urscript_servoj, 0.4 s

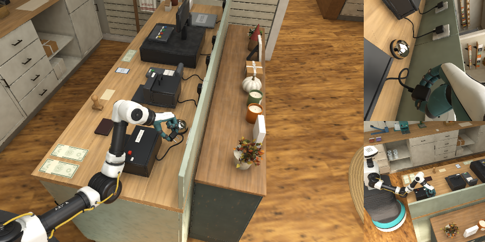R joints 69 23 83 -15 -103 -15, 586 -505 146, -13 -49 -86, 95 -32 4, 29, tips 15 24 124, 23 69 125, 6 67 125, -10 42 56, -22 42 51. Torso joints 205. Camera -34 -686 902, 67 15 -72, 23 -97 1
servoj([1.2061, 0.4008, 1.4531, -0.2600, -1.7964, -0.2683])
rq_move(177)
set_thumb([0.015, 0.024, 0.124])
set_index([0.023, 0.069, 0.125])
set_middle([0.006, 0.067, 0.125])
set_ring([-0.010, 0.042, 0.056])
set_little([-0.022, 0.042, 0.051])
set_torso([0.205])

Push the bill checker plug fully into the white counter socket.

servoj([1.1026, 0.4711, 1.6561, -0.1490, -1.7930, -0.5185])
rq_move(216)
set_thumb([0.020, 0.068, 0.103])
set_index([0.020, 0.045, 0.116])
set_middle([0.005, 0.045, 0.114])
set_ring([-0.011, 0.042, 0.056])
